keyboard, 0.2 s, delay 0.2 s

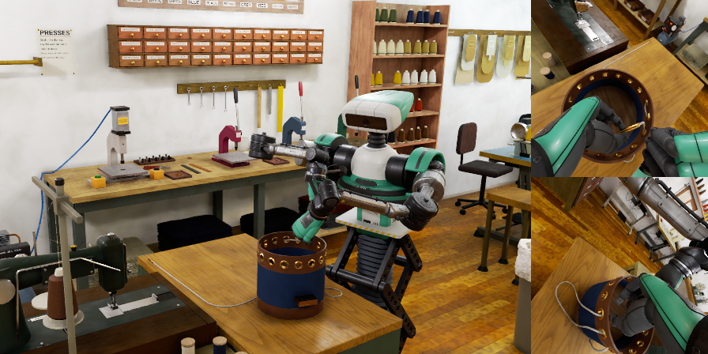R 175 608 1737, -27 96 4, 33 13 -93, 8, tips 14 30 124, 16 63 126, 6 44 75, -10 40 66, -22 39 59. L 148 627 1671, 28 68 68, 86 -49 15, 0, tips 17 -37 124, 17 -56 126, 7 -45 62, -10 -43 56, -22 -42 51. Base. Camera 1708, 0 25 97, 100 -2 0

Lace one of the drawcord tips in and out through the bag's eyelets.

R> a4 r8 s8 i1 e8 l5 L> d9 r5 i2 q11 l4 thumb -1 0 0
